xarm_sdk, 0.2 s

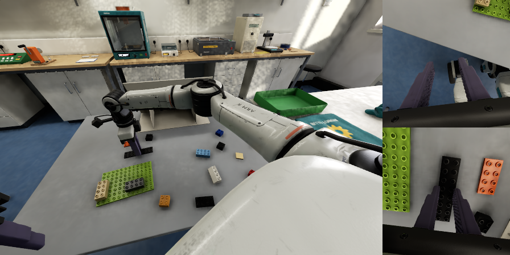R 585 -96 20, 0 0 -100, 92 -38 0, 25. L 361 189 152, 0 0 -100, 0 -100 0, 45. Base. Head -39 41. Camera 136 -53 491, 59 -47 -66, -63 -78 0
right.set_servo_cartesian([584.6, -96.1, 19.9, 179.8, 0.1, 67.6])
right.set_gripper_position(164)
left.set_servo_cartesian([361.0, 188.5, 152.1, -180.0, -0.2, 0.0])
left.set_gripper_position(298)
base.move(0.0, 0.0, 0.0)
head.move(-38.9, 41.2)

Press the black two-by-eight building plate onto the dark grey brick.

right.set_servo_cartesian([578.6, -93.9, 25.9, 179.8, 0.1, 67.5])
right.set_gripper_position(2)
left.set_servo_cartesian([361.2, 188.4, 152.0, -180.0, -0.2, 0.0])
base.move(0.1, 0.1, 0.0)
